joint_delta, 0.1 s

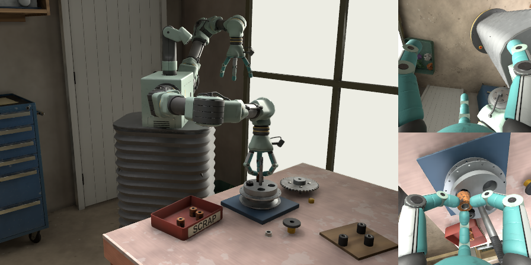R joints 101 56 -105 118 -128 108 -68, 431 -316 107, 1 -16 -99, 8 -98 16, 20, tips 0 -18 132, 16 9 132, -16 9 132. L joints -8 136 45 120 -71 107 -72, 290 248 398, 0 0 -100, 0 -100 0, 142, tips 0 82 147, 71 -41 147, -71 -41 147. Torso joints 314. Base. Camera 442 -1701 636, -16 95 -26, 99 17 0

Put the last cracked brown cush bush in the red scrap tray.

R533498504497517528479485t500520483i474485473m526485473 L498501500499500499500500 B500500500
